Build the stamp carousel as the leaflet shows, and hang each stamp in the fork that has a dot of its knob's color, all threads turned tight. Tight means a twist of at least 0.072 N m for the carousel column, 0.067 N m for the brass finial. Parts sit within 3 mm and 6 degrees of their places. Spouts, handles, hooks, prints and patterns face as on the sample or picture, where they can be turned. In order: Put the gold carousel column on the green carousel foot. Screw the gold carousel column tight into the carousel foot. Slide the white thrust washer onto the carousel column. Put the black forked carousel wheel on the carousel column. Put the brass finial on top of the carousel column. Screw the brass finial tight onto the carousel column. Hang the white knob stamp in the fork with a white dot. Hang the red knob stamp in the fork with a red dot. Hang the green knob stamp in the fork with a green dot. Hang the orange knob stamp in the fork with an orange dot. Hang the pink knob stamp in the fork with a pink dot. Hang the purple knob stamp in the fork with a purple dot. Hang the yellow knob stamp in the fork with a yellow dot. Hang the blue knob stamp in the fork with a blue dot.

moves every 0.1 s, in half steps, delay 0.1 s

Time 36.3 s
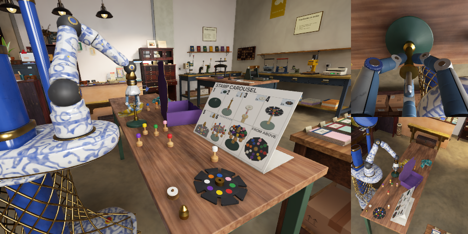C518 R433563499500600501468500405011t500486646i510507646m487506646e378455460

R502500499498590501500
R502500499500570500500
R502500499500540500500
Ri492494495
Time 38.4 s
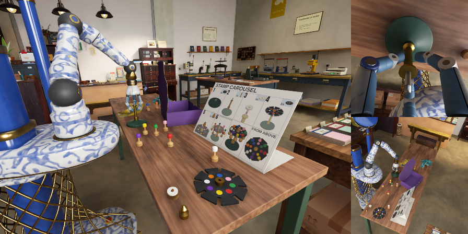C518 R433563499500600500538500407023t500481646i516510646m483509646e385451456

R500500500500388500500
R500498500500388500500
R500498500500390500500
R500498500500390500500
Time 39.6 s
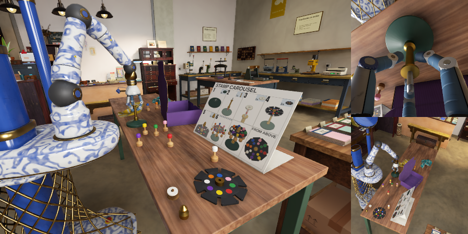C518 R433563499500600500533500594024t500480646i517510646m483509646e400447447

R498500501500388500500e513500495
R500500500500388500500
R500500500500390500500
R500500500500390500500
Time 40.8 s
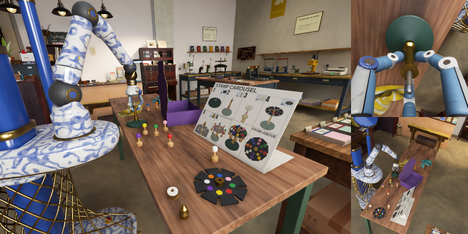C518 R433563499500600500405500467022t500481646i516509647m483509647e409447443

R497500499500494500500t500504500i496498500m505498500
R500500500500508500500t500504501i496498500m504498500
R500500500500532500500
R500500500500554500500t500506497i491495495m509495495
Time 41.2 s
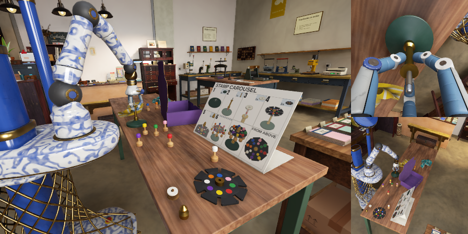C518 R433563499500600500406500466013t500485647i513507647m487507647e409447443

R500500500500578500500t500513491i481490487m518489487
R500500500500596500500t500516490i479488485m521487485
R500498500500606500500
R502498499500606500500t500518489i476488483m522486483
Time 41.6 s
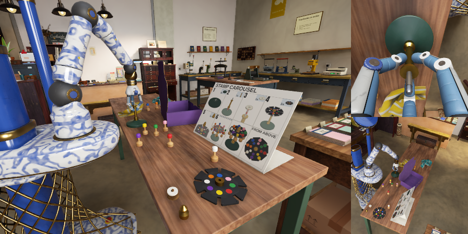C518 R433563499500600500403500524010t500486646i511506646m489507646e406447444

R502498499500606500500i476487482m523486482e480500510
R502498499500606500500i475487482
R502498499498606501500
R501498497498606501500m523485483
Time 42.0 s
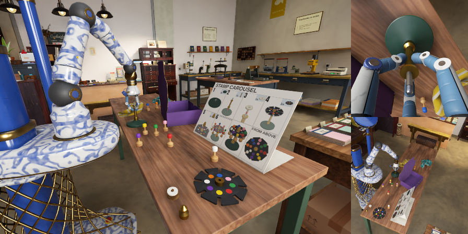C518 R433564499500600500447500585010t500487645i511506646m489507646e403447446

R501498497500606500500
R501498497500606500500
R501498497500606500500e478502510
R501498497500606500500
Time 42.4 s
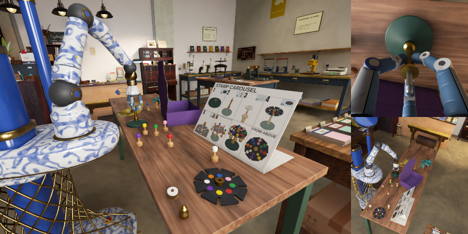C518 R433564499500600500520500598010t500487645i511506646m489507646e400447448

R499498498500606500500
R501498497500606500500
R501498497500606500500
R501498497500606500500
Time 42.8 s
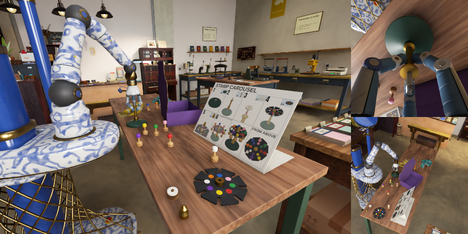C518 R433564499500600500582500557010t500487645i511506646m490506646e396448450

R501498497498606501500e475506514
R499498498498606501500
R500498500500606500500
R500498500500606500500i474489482m521484483
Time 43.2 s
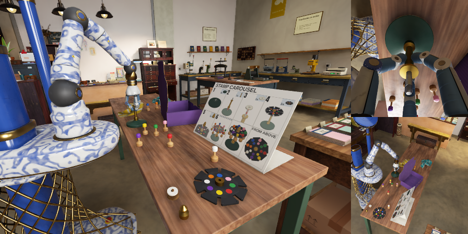C518 R433564499500600500599500484010t500486645i512505646m490507645e391449453

R500498500500608500500
R502498499500608500500t500519489i472492482m519482484e470510516
R502498499500606500500i472494482m518480483
R502498499500604500500i472497483m516478484
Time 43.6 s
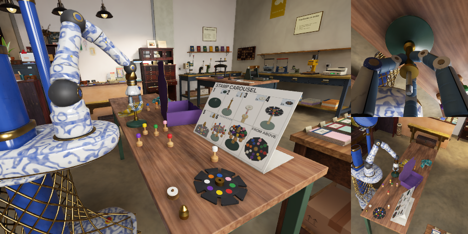C518 R433564499499600500560500420010t500487645i513500645m493510645e386451456

R501498497499590498500i472499484m515475484
R499496498499570498500i474501485m514473483
R497496497500542500500t501518489i475504486m513471483
Rt501518489i476505487m512470482
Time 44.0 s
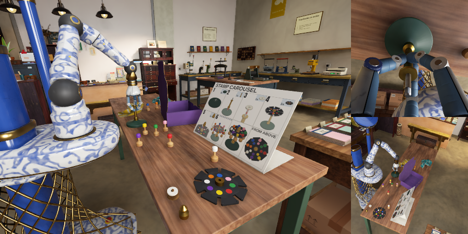C518 R434564499500600500505500400008t500488645i509497643m495512645e382453459

Rt501518489i476507487m512469482
Rt501518489i476507488m511468482
Rt501518489i476508488
Rt501518489i476509489
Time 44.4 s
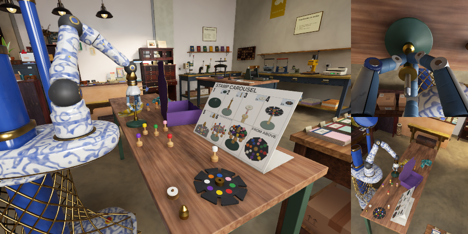C518 R434564499500600500502500400007t500488645i508498643m494512645e382453459

hold
R496498500500500500500
R496498501500512500500t501518489i483501490m515470481
R496498501500530500500t501520488i487485487m516473482
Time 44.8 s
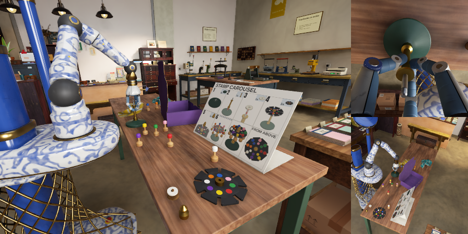C518 R434563499500600500501500400008t500487645i500508642m490510646e381453459

R496500501500540500500t501521487
R497500503500542500500e481510512
R497498503500528500500t500516491m526486482
R498498505i489492490
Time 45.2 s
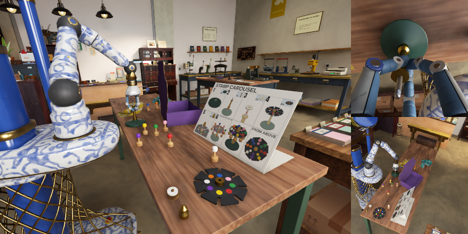C518 R433564499500600499473500404000t500491643i499501640m488504645e378455461

Rm525488483
hold
R499498503502500499500t500514492
R498498501502510499500
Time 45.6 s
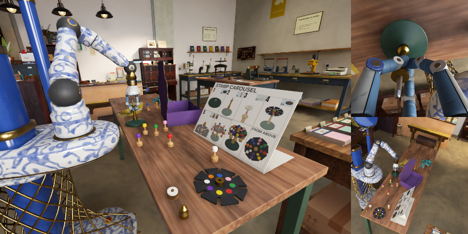C518 R433564499500600500471500404000t500491643i500501640m491505645e378455461

R498498501500522500500
R498500501500542500500i487491490
R501500502500558500500m522488484
R501498502500556500500t500513492i488492490
